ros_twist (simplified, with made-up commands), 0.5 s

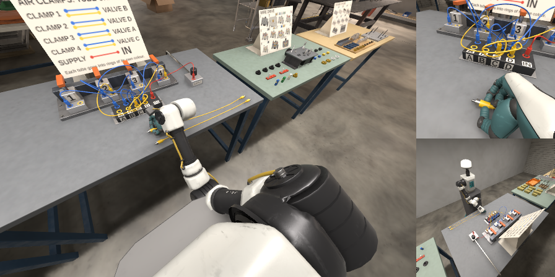R 537 -102 3, 2 51 -86, 100 -5 -1, 1, tips 18 35 106, 19 56 107, 7 44 68, -10 40 60, -21 40 54. Base. Camera 102 -48 503, 43 -38 -82, -59 -80 6

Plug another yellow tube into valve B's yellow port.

twist: {linear: {x: 0.006, y: -0.131, z: 0.137}, angular: {x: -0.60, y: -0.33, z: 0.20}}
gripper: {position: 0.000}
thumb: {thumb_x: -0.003, thumb_y: -0.020, thumb_z: 0.014}
index: {index_x: -0.003, index_y: 0.017, index_z: 0.014}
middle: {middle_x: 0.000, middle_y: 0.000, middle_z: -0.008}
ring: {ring_x: 0.000, ring_y: 0.002, ring_z: -0.005}
little: {little_x: -0.002, little_y: 0.003, little_z: -0.005}
cmd_vel: {linear: {x: 0.000, y: 0.000}, angular: {z: 0.000}}
